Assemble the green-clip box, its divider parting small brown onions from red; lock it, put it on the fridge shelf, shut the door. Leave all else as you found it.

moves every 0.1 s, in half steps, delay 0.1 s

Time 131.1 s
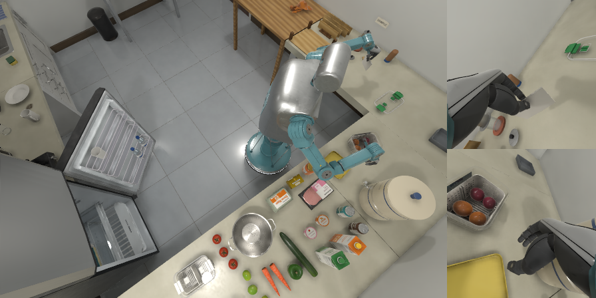C569 R711809347480598500597520489049t515515624i521579625m504579625e631776323 L763798548513599503403514478000t515460624i516448625m506455563e663765532

hold
R493492493500496496500 L499486494
R486480484501492492500 L498474482
R475466471502486484500 L495478451
R468456460502480480500 L494490421
R461448454505476476500 L492498401500498502500
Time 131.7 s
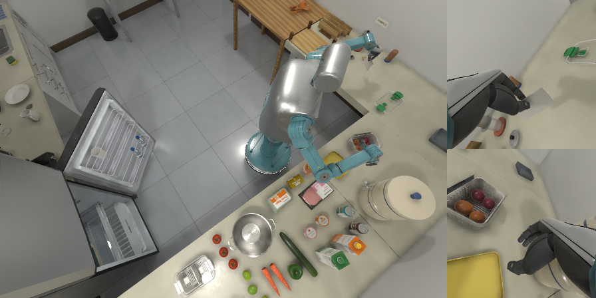C569 R708805344487599500599513495049t515515624i521579625m504579625e627776319 L763795543514599503403514478000t515460624i516448625m506455563e662765532

R457444451505474474500 L491500392
R459446453503476476500 L489500390
R462450456502478478500 L489498390
R471462467502482484500 L491500390500498500500
R482476478503488488500 L492500389
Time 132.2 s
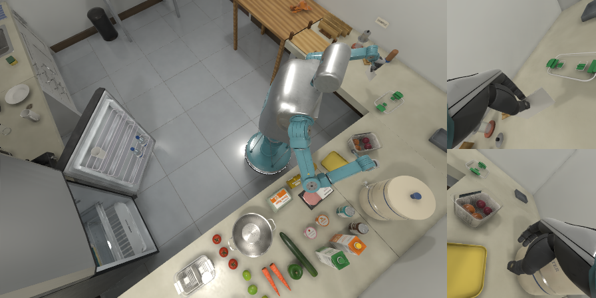C569 R699791332508600501598491516049t515515624i521579625m504579625e608772305 L760794515513599504404513477000t515460624i516448625m506455563e663772526

R491488489 L492500389
L491498390500500502500
L491498390
L491500390500498502500
L491500390
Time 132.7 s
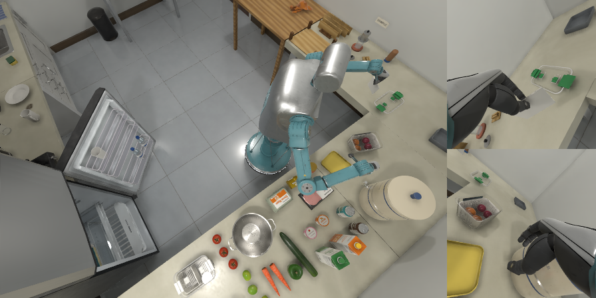C569 R696788329514599503597486521049t515515624i521579625m504579625e603771302 L758794486512599504404513476000t515460624i516448625m506455563e670778512

L491498390
L491500390
L491500390
L492500389500498500500
L489500390e522492422
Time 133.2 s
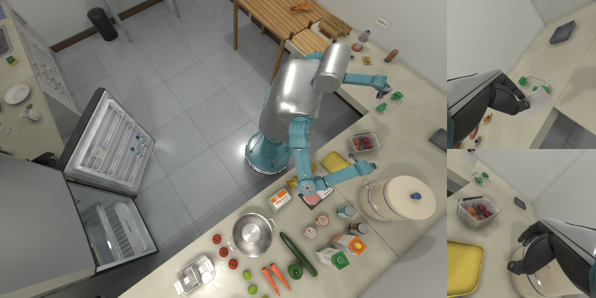C569 R696788329513599503597486521049t515515624i521579625m504579625e603771302 L755794457512599504404513475000t515460624i516448625m506455563e677781493

L489500390
L489498390500500502500
L486500390
L481500391500498500500
L473500395
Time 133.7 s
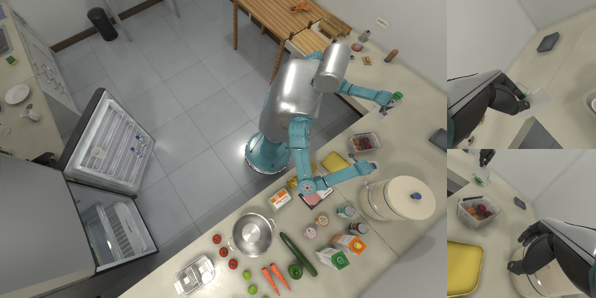C569 R696788329513599503597486521049t515515624i521579625m504579625e603771302 L752794428511599505404512474000t515460624i516448625m506455563e681778471

L465498396
L456498399500500500500e497476433
L450498402e508466447
L446500406500498502500e509460451
L447506412e507458450
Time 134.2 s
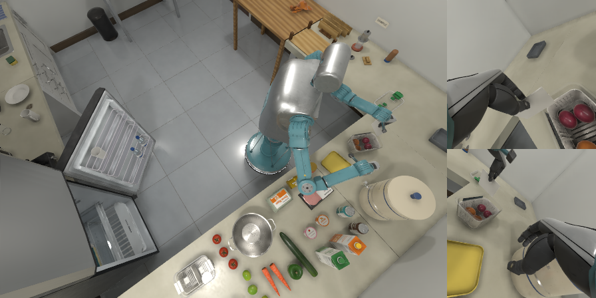C569 R696788329513599503597486521049t515515624i521579625m504579625e603770302 L742794400511599505405512473000t515460624i516448625m506455563e680772453

L461528435e503472468
L478552465500500500500e501490488
R502500500 L491554487e502498500
L498542498e506498505
L500524500e507496507
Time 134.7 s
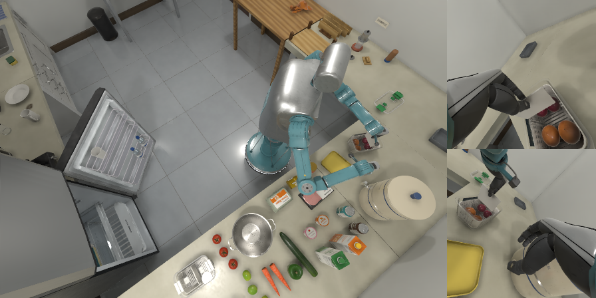C569 R696788329513599503597486521049t515515624i521579625m504579625e603771302 L734802386511599506405512472000t515460624i516448625m506455563e681767445

Le508494505
hold
L500500500e506492503
Le508490503
hold
